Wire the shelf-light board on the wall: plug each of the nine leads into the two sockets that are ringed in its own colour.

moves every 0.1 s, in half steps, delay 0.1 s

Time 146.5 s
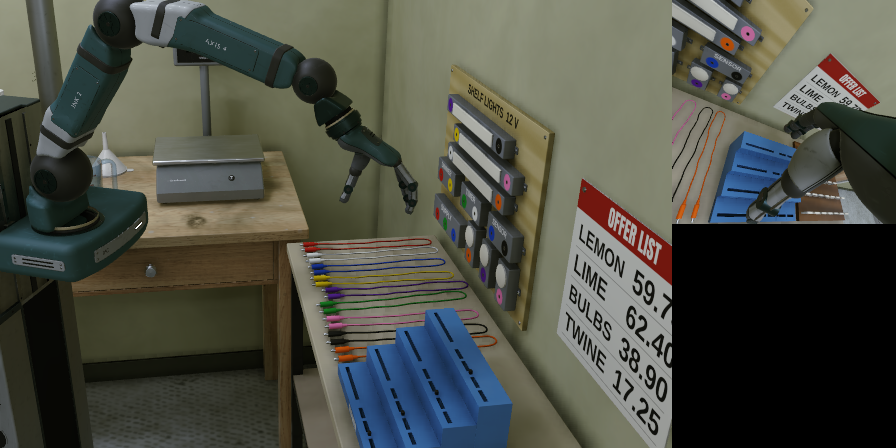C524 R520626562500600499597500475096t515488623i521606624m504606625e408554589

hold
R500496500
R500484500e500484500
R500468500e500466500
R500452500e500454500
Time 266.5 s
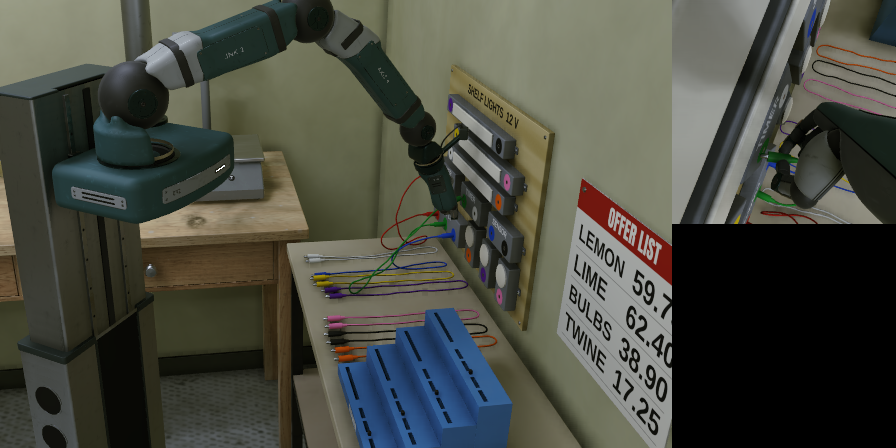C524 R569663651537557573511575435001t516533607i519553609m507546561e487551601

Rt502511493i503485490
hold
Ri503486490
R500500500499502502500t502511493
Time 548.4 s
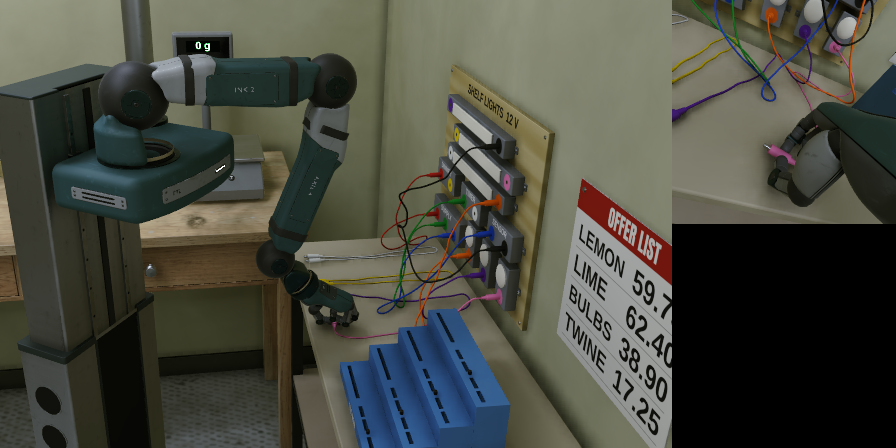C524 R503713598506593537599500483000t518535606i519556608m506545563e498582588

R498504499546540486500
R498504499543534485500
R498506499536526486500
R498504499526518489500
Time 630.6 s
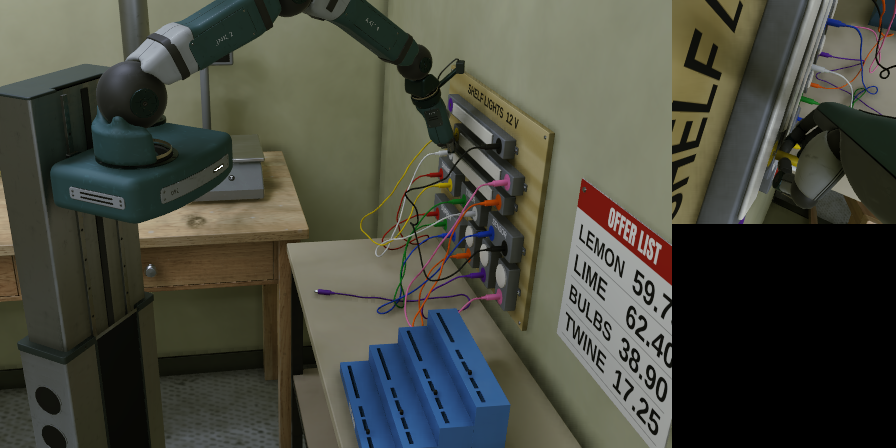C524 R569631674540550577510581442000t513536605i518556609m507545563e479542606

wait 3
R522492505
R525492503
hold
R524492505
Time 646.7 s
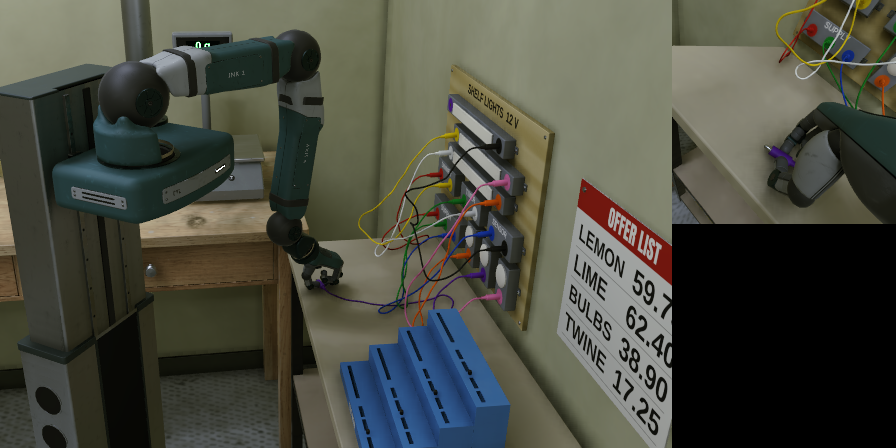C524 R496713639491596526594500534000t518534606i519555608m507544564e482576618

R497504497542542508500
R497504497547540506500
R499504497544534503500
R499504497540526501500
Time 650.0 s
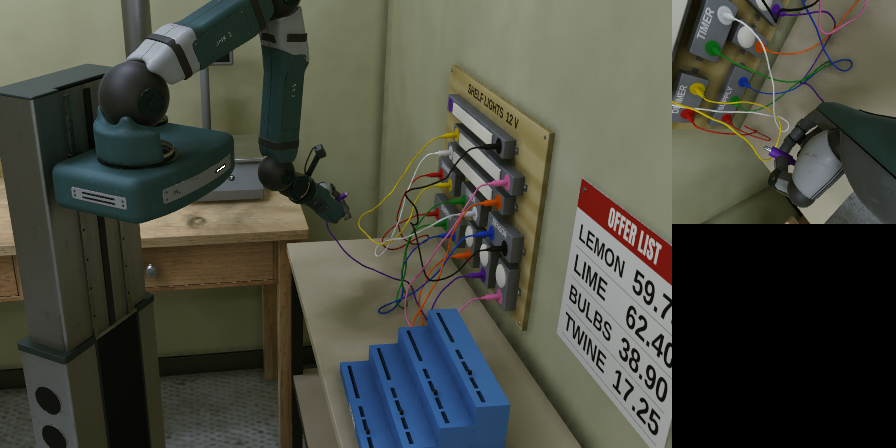C524 R507658656531520593552579466000t518535606i519555608m507545563e468536613

R539404542504512517500
R549410545501512518500
R555418546497510518500
R562424549494510519500
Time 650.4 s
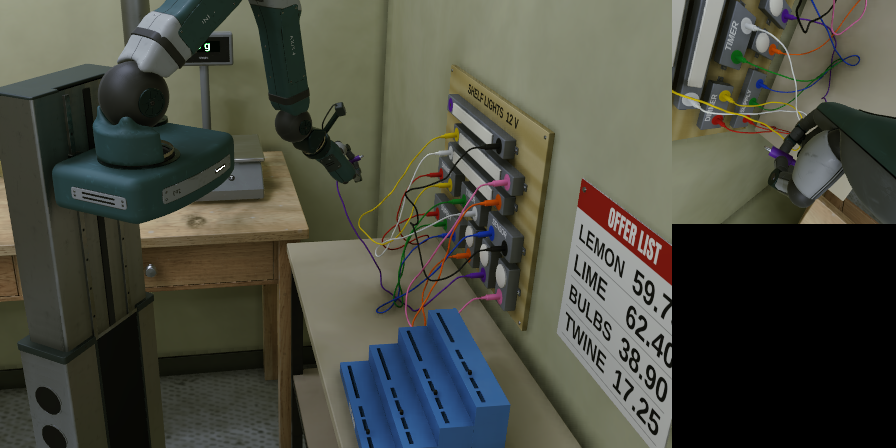C524 R516639665536522591538585465000t518535606i519555608m507545563e459521605

R567432548493510519500
R572438551490508520500
R575442550488508519500
R575444550489508517500
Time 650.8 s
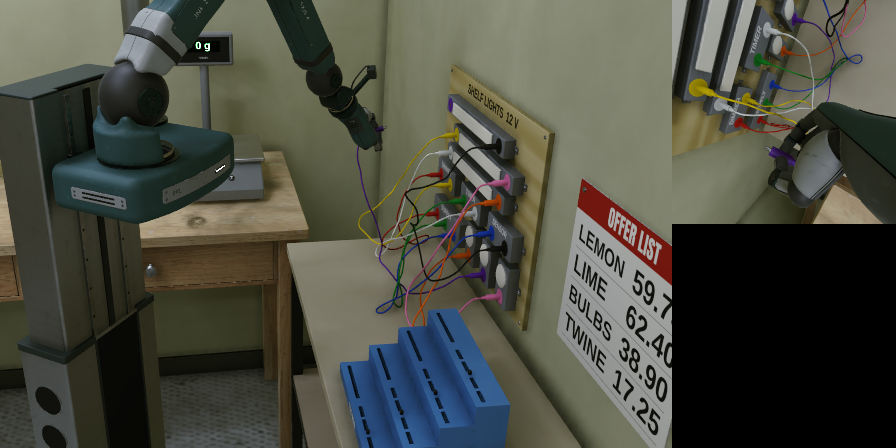C524 R530625675538532587524587457000t518535606i519555608m507545563e458519603

R575450545490508515500
R573464538490506513500
R572476531494506509500
R569492521498506506500
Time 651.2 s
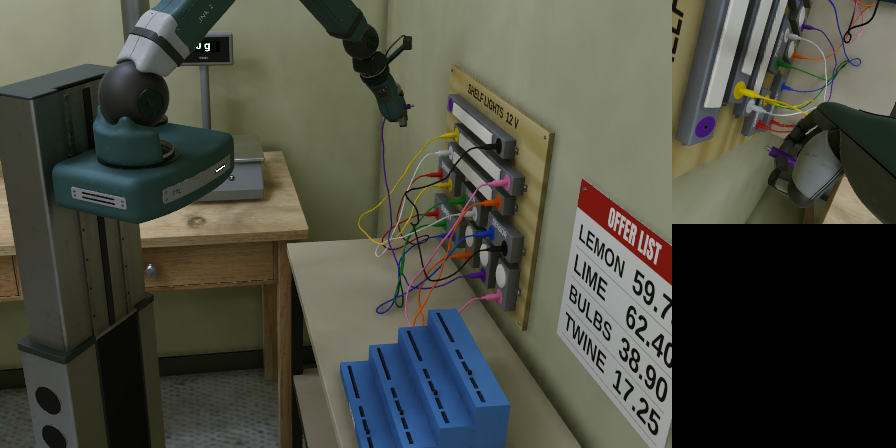C524 R545616684538542582512586450000t518535606i519555608m507545563e464525606

R564502513499506502500
R551508508500504500500
R537506504501504498500
R521504502
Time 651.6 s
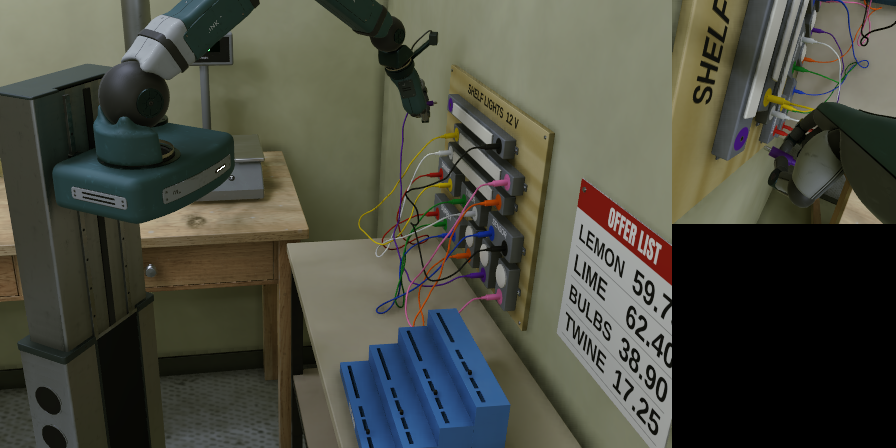C524 R557617687541544580509585449000t518535606i519555608m507545563e470533609

hold
hold
R501498498500500500500
hold
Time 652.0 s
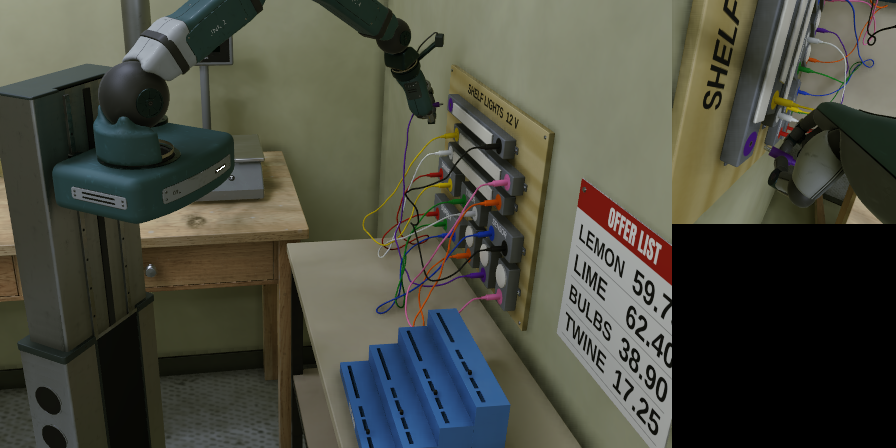C524 R559617688541543580509586449000t518535606i519555608m507545563e470534609

hold
R498500499
hold
R502500501499500502500
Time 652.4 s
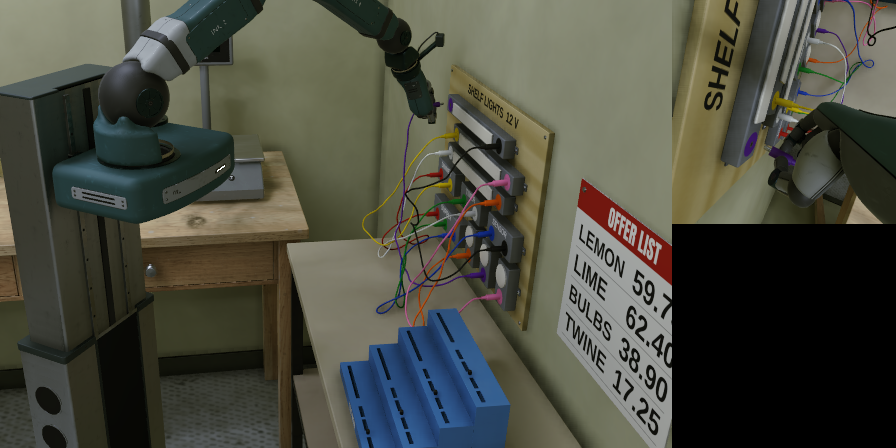C524 R559617688541543580509586449000t518535606i519555608m507545563e470534609

R514504508495500507500
R521508513493500508500
R520506510495500507500
R514502503
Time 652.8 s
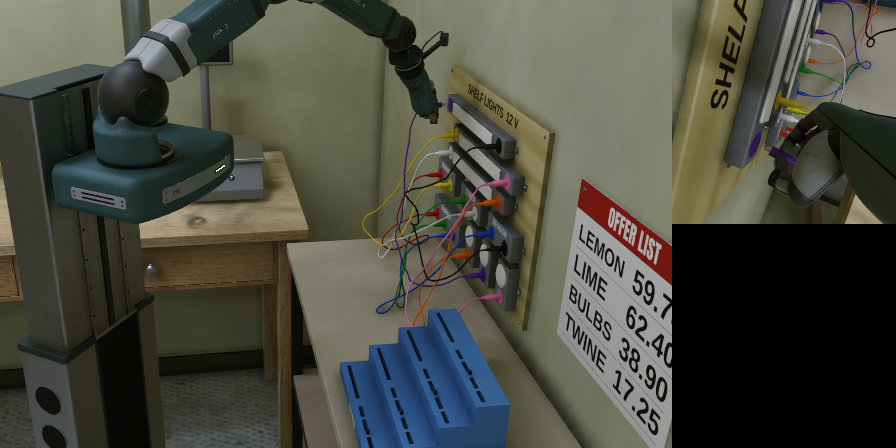C524 R562618689540548578506584446000t518535606i519555608m507545563e473540611

R511498500
R509500499
R508500501500500500500
R508500501
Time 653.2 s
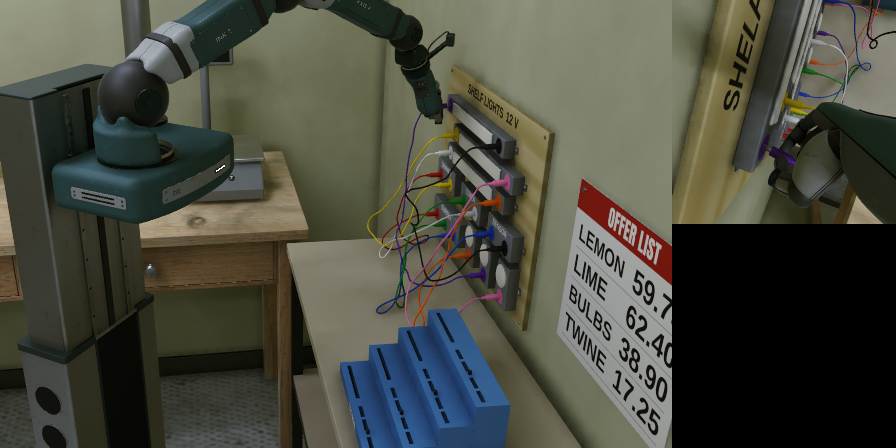C524 R564619690540548578505584445000t517535606i519555608m507545563e474542612

hold
hold
hold
hold
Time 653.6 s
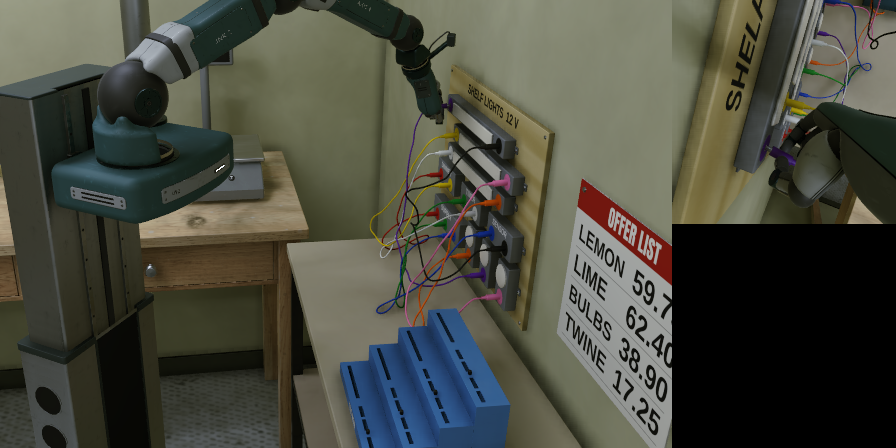C524 R564619690540549578505584445000t517535606i519555608m507545563e474542612

hold
R504498500502502501500
R504496500502504501500t504520487i504481486
R505496498502506501500t504517490i504483489
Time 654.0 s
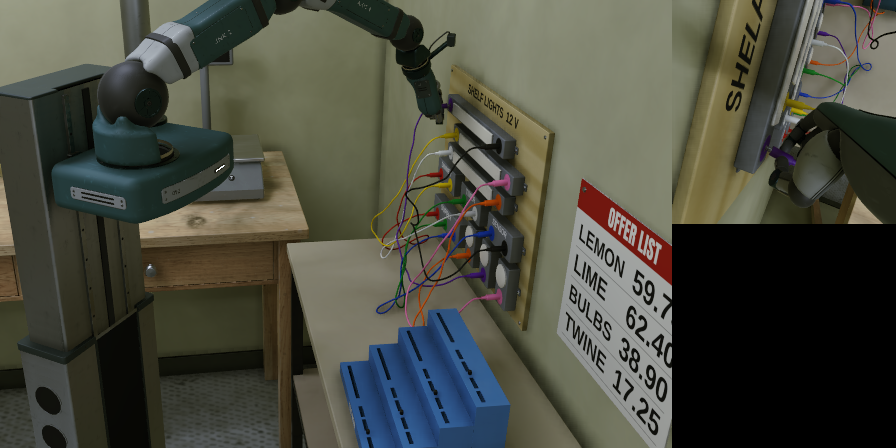C524 R564618689540548578505584446000t517535606i519555608m507545563e474542611

R505496498502506501500t503515491i503485490
R506496496502504501500t504514492i503486491
R504496495502504501500t504513493i503487492
R504494495502506501500i503488492
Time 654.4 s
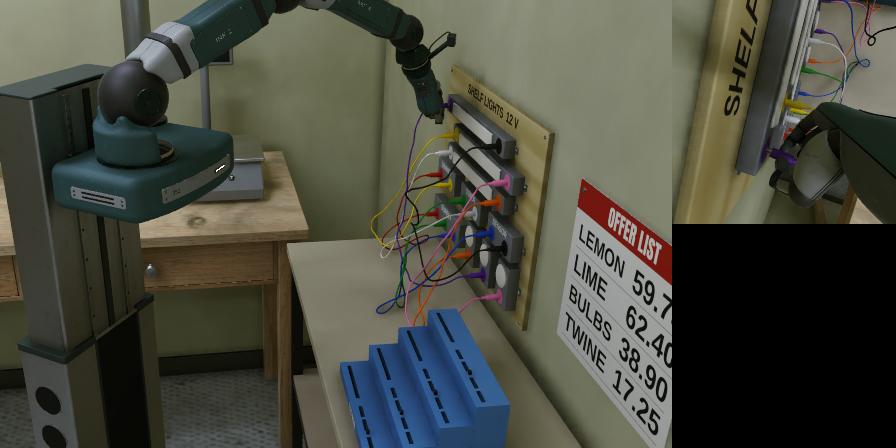C524 R564618689542548577502584447000t516535606i519555608m507545563e474541611

R504496495t504512493
Ri503489493
Rt504512494
hold
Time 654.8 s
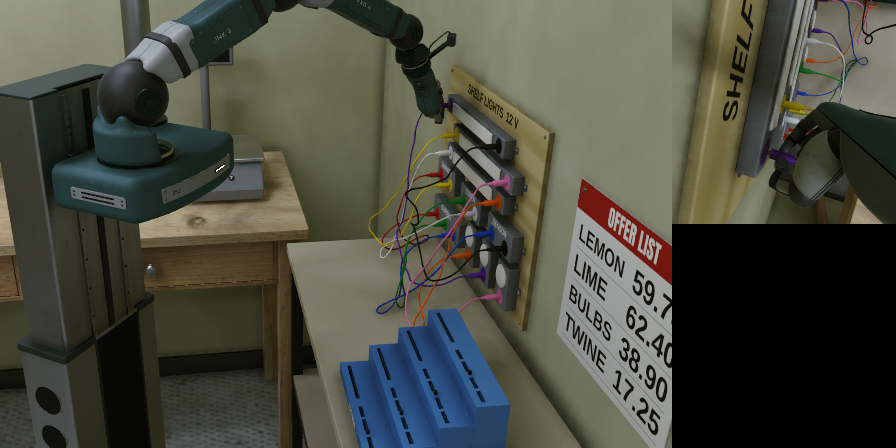C524 R564618688544547577501585447001t516534607i519555608m507545563e474541611

hold
R505498498t505518490i504484489m500500501
Rt505524484i505478483
R505496498t506525483
